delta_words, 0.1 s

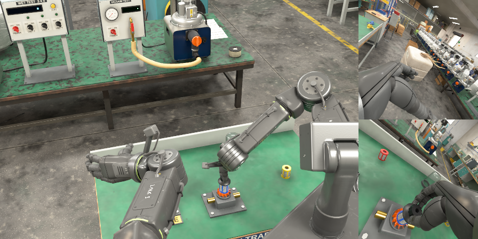R 117 936 999, -1 100 1, 3 -1 100, 19, tips 10 23 104, 20 53 105, 5 55 105, -9 36 47, -18 35 43. L -183 612 747, -27 34 90, 94 -8 32, 81, tips 13 10 103, 18 -89 104, 3 -89 105, -11 -90 102, -24 -88 86. Base. Camera 1058, -2 57 82, 100 3 0

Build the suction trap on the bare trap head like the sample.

R right 1 tipnear 1 cw 3 close 15t508525491i498486494m500487495r500500500l501499501 L right 0 tipaway 0 B500500500
